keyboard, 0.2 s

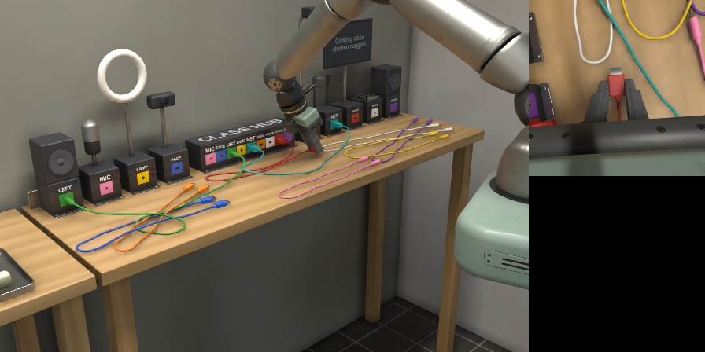R 116 468 1461, 39 88 27, 55 0 -83, 19. Camera 497, -1 35 94, 100 3 0

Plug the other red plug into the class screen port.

> d12 r34 w3 q5 x19
